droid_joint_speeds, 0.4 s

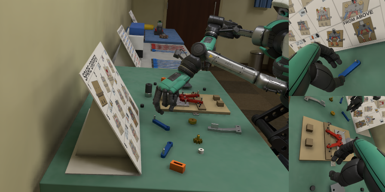R joints 103 52 -77 121 91 -65 9, 451 -50 131, 0 -1 -100, 49 87 -1, 22, tips 15 29 124, 24 65 125, 6 65 125, -10 41 66, -22 39 60. L joints 79 49 -55 86 43 -84 56, 657 325 67, 0 -1 -100, -88 -47 1, 26, tips 15 -26 124, 24 -68 126, 6 -67 125, -10 -40 66, -21 -39 60. Torso joints 180. Base. Camera 747 1239 446, -1 -94 -35, -100 -1 5

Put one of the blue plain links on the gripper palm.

[0.00, 0.00, 0.00, 0.00, 0.00, 0.00, 0.00, 0.77, 0.000, 0.000, 0.000, 0.000, 0.000, 0.000, 0.000, 0.000, 0.000, 0.000, 0.000, 0.000, 0.000, 0.000, 0.000, -0.01, -0.13, -0.03, -0.17, -0.16, -0.09, 0.27, 0.72, 0.000, 0.000, 0.000, 0.000, 0.000, 0.000, 0.000, 0.000, 0.000, 0.000, 0.000, 0.000, 0.000, 0.000, 0.000, 0.000, 0.000, 0.000, 0.000]
